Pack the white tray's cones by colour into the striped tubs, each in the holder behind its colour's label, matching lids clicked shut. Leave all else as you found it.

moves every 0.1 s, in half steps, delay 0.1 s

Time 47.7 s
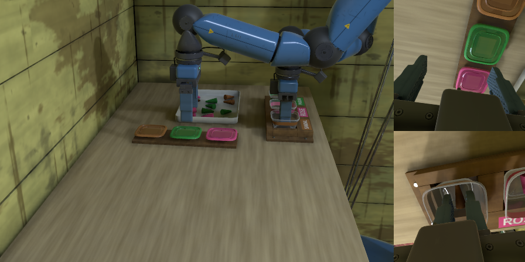C522 R562620565500600500510500599021e621574618 L497605538500600500511500599094e575560530

R463440518500500498509
R436460531
R411482541
R402498545502502500500
R402506545
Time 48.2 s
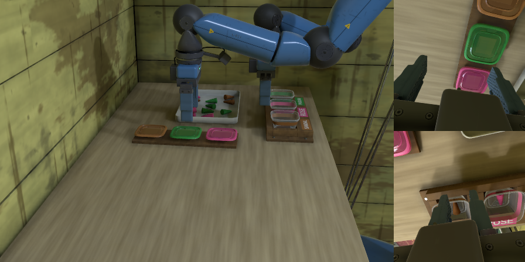C522 R545609573501600499510500599030e612571615 L497605538500600500511500599094e575560530

R403510547
R405512547500502502500
R404518545
R408524544
R426532535
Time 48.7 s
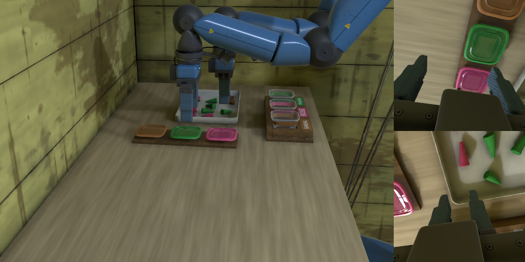C522 R518613585501600500512500599030e594563614 L497605538500600500511500599094e575560530

R448534523
R474522511
hold
R500500500
hold
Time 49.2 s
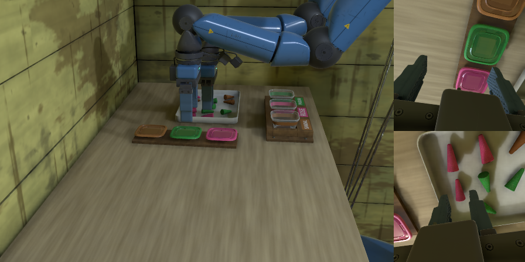C522 R509618590501600500512500599030e584557615 L497605538500600500511500599094e575560530

R500504500
R500524500500502500500
R502544500
R502538500
R500520498500500502484
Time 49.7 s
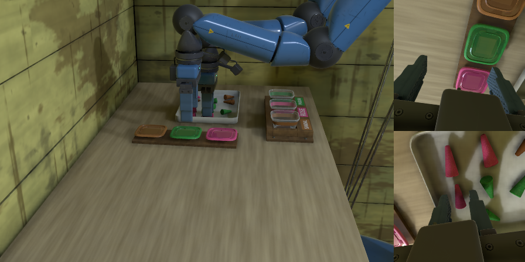C522 R509625590501600500513500599030e584557614 L497605538500600500511500599094e575560530

R500508498
R502504500
hold
hold
hold
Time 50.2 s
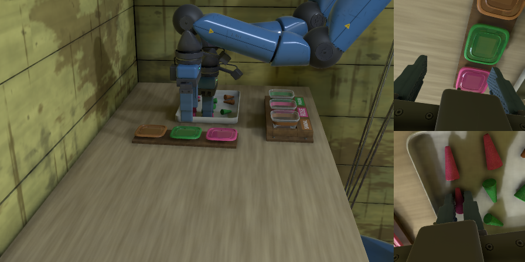C522 R509627590500600500513500599016e584557614 L497605538500600500511500599094e575560530

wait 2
R506472500
R518442499
R551438497499500502500
R584450497500498506500
R602462497501498506500
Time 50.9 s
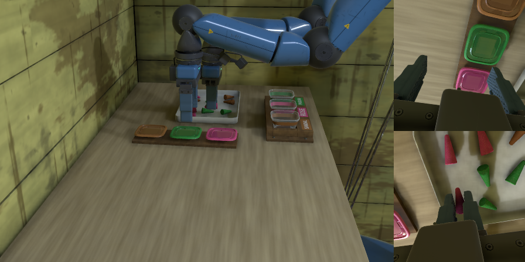C522 R514617589499600500513500599016e590562616 L497605538500600500511500599094e575560530

R606472496501498506500
R608482495501498506500
R610488495501498506500
R610494495501498506500
R606500496501498506500
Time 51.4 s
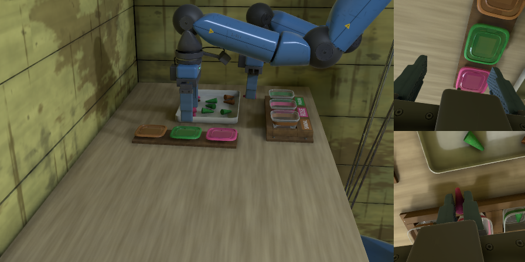C522 R543610589492600501511500599016e617573622 L497605538500600500511500599094e575560530

R592518497
R574536498500500502500
R541550498
R512552499500500500505
R500534500
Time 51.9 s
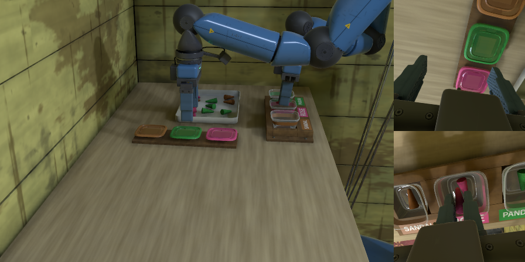C522 R565617588488599502510500600016e636576631 L497604538500600500511500599094e575560530

hold
R500500500
hold
hold
hold
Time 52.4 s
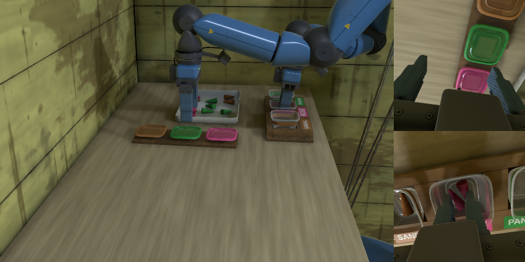C522 R565621588488599501510500600021e637576632 L497605538500600500511500599094e575560530

R498470500
R494442501500498500509
R471442507500496498500
R444454514501496496500
R420470520500492494500
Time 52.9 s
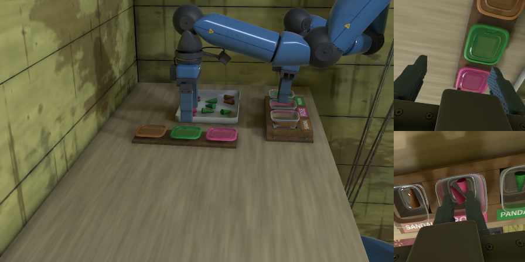C522 R562612589488599501508500600028e633576629 L497605538500600500511500599094e575560530

R406484522500490494500
R401496523500490494500
R403502524500490494500
R403504524501490496500
R403506524501490496500
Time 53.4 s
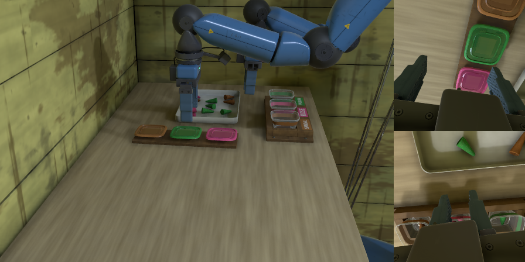C522 R537608595495600500500500600030e611572622 L497605538500600500511500599094e575560530

R403510524499490494500
R407516523499492496500
R426526519500494498500
R449530511500496500500
R474520504500498500500
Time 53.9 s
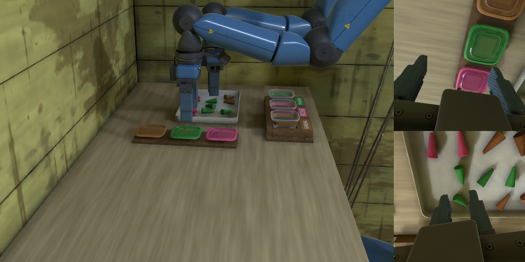C522 R511612601500600500491500600030e589561620 L497605538500600500511500599094e575560530

hold
hold
hold
hold
hold
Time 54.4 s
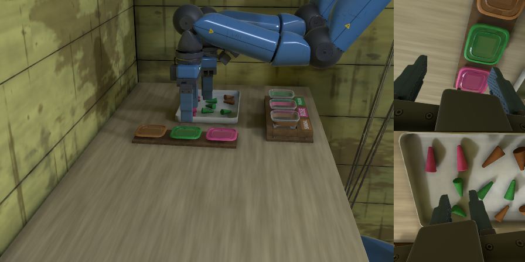C522 R508615602500600500490500600030e586559620 L497605538500600500511500599094e575560530

hold
hold
hold
R502532500500498500500
R502560500500496500500
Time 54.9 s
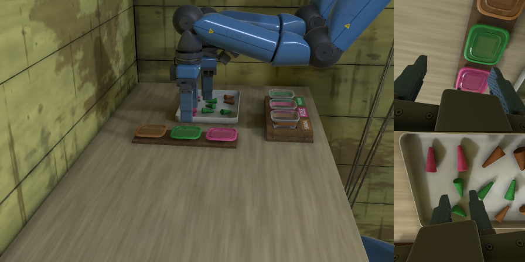C522 R508616601500600500490500600030e586559620 L497605538500600500511500599094e575560530

R500554500
R500534500500500502485
R500518500
hold
R500500500
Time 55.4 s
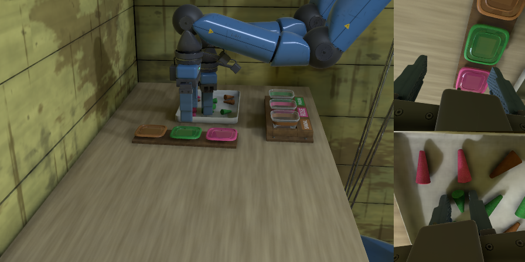C522 R508627601500600500489500599028e586559620 L497605538500600500511500599094e575560530

hold
hold
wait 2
R504474501
R515448502
R541442506500504502500
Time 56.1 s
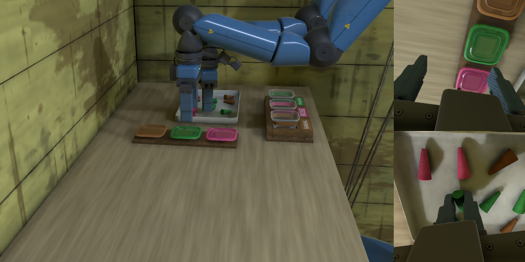C522 R509623602500600500489500599016e586560620 L497605538500600500511500599094e575560530

R569452512501508504500
R587462517501510504500
R596472519499510504500
R598480519500510506500
R598486519501510506500
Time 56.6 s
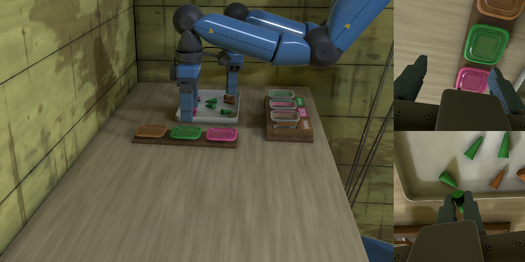C522 R529612606495600500497500600016e605570624 L497605538500600500511500599094e575560530

R598490519501510504500
R598492519501512504500
R599498518499512504500
R595508517499510504500
R576524514501506504500
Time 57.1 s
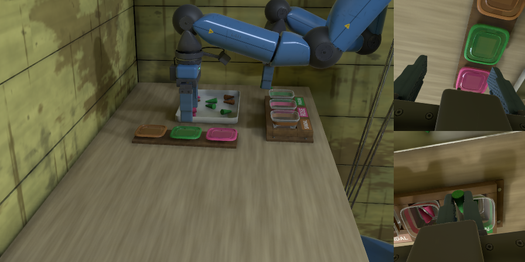C522 R556610611489599501507500600016e633576631 L497605538500600500511500599094e575560530

R552540512500504502500
R526548506
R506546500500500500505
R500530500
hold
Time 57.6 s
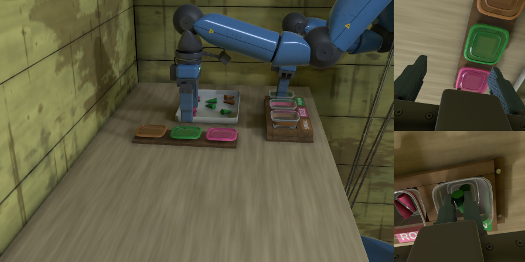C522 R566621613488599501510500600016e648576635 L497605538500600500511500599094e575560530

hold
hold
hold
hold
hold
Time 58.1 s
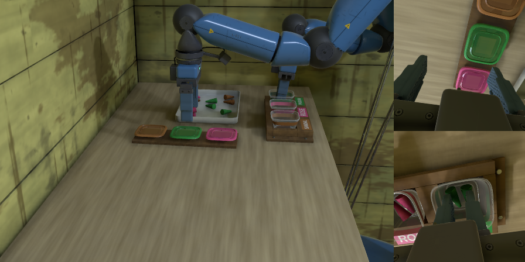C522 R566621613488599501510500600021e649575635 L497605538500600500511500599094e575560530

R500472500
R496444501500502500509
R479442505499508496500
R455456511499512494500
R432476517499518494500
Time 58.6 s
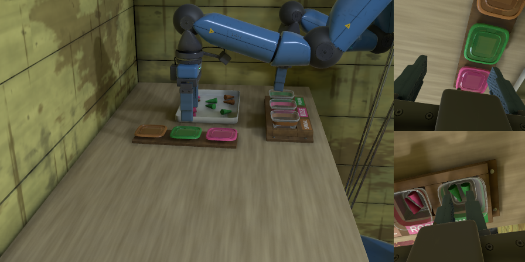C522 R562611614489599501514500599028e644576634 L497604538500600500511500599094e575560530

R415494523498522492500
R409506525496524493500
R411512524498524492500
R413520524498524492500
R417526521499524494500
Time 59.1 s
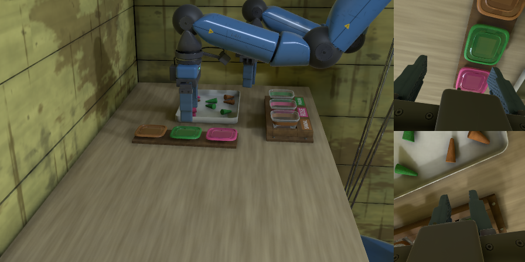C522 R539611620497600500534501594030e620575629 L497605538500600500511500599094e575560530

R438532516499518496500
R459534510500510498500
R481522505
hold
R502500500
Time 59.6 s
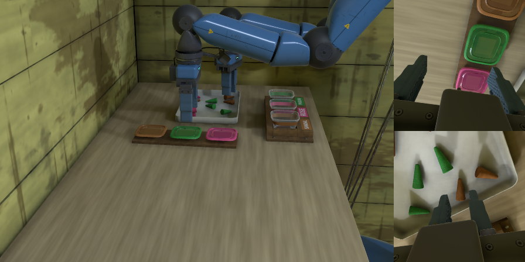C522 R526618623500600500545500589030e605570629 L497605538500600500511500599094e575560530

hold
R500504500
R500524500
R502544500
R502538500
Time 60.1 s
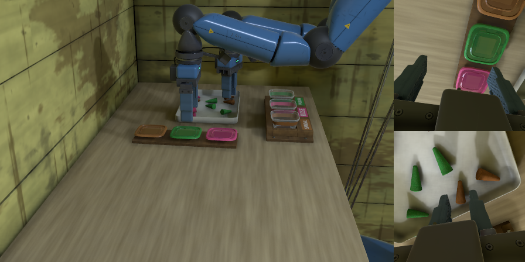C522 R526622623500600500545500589030e605571629 L497605538500600500511500599094e575560530

R500522500500500500484
R500510500
R500504500
hold
hold
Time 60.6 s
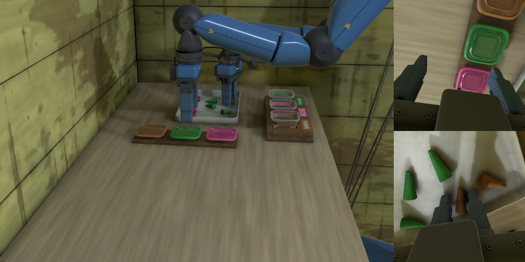C522 R526627623500600500545500589020e606571629 L497605538500600500511500599094e575560530

hold
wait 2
R503474497
R507448488
R522444464500494500500
R538454439500490500500
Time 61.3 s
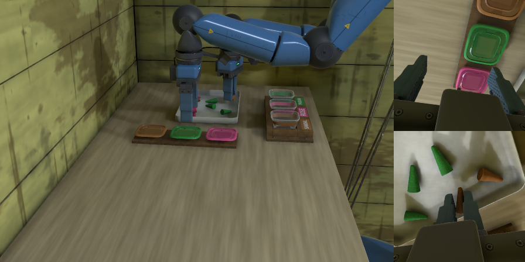C522 R527621622500600500545500589016e606571629 L497605538500600500511500599094e575560530

R545464425500486500500
R547474418500484500500
R549482416500484500500
R551486415500484498500
R551488415500486498500
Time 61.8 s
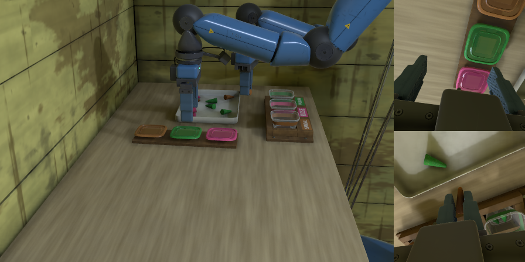C522 R539612602499600500533500594016e614573625 L497605538500600500511500599094e575560530

R551490415500486500500
R551492415500484500500
R551496415500484498500
R550500413498484499500
R547510418498486499500
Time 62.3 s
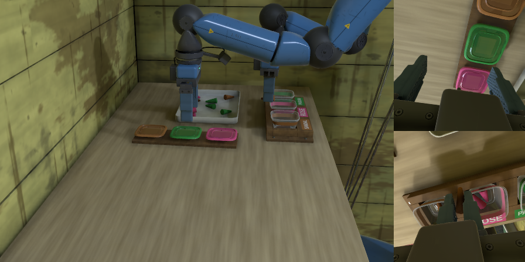C522 R554610578500600501518499598016e618573619 L497605538500600500511500599094e575560530

R538526437500490500500
R526540456500494500500
R513548478
R503546495498500499505
R500528502
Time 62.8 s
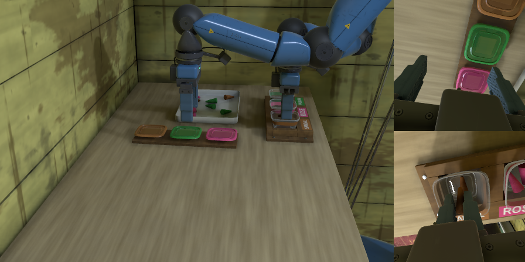C522 R563618563500600501510499599016e620573616 L497605538500600500511500599094e575560530

hold
R500500500
hold
hold
hold
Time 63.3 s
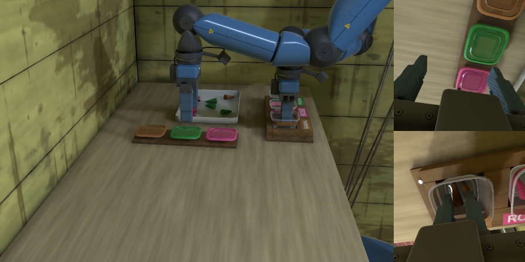C522 R563622563500600500510500599021e621573617 L497605538500600500511500599094e575560530

R500470500
R497442503500498500509
R482442517500492500500
R463454534500484500500
R445472551500474500500
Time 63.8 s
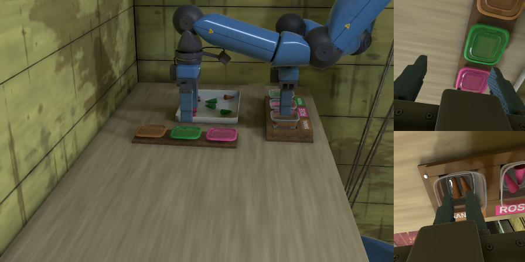C522 R561612564500600500507500600021e619573616 L497605538500600500511500599094e575560530

R433490562500468500500
R431502569502466500500
R430506567502466501500
R430510567500466502500
R430514565500466502500
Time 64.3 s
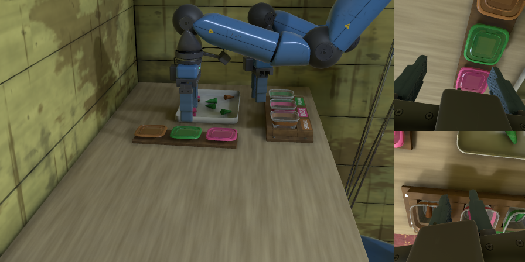C522 R543609581501600500478500598030e611571618 L497605538500600500511500599094e575560530

R432518565500466500500
R435524562500468500500
R449530550500476502500
R465532534500486502500
R484520517
